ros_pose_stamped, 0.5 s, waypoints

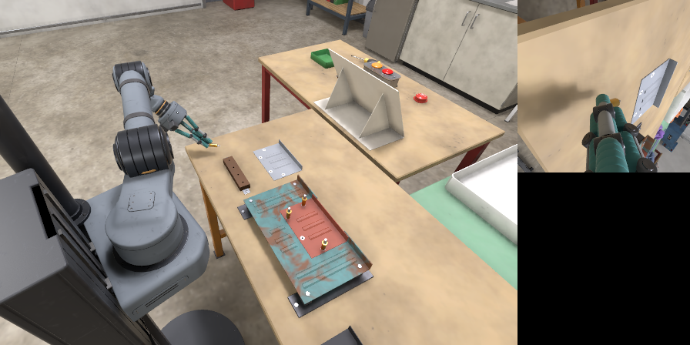R 435 447 52, 51 -48 -72, 84 45 29, 11. Base. Camera 28 -405 802, 44 55 -71, 78 -62 -1
pose: {position: {x: 0.4349, y: 0.4473, z: 0.0521}, orientation: {x: 0.520, y: 0.767, z: -0.059, w: 0.371}}
gripper: {position: 0.0109}
base: {forward: 0.0000, left: 0.0000, turn_left: 0.000}

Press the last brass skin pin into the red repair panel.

pose: {position: {x: 0.4329, y: 0.3170, z: 0.0836}, orientation: {x: 0.296, y: 0.887, z: -0.200, w: 0.292}}
gripper: {position: 0.0000}
base: {forward: -0.0001, left: -0.0002, turn_left: 0.000}
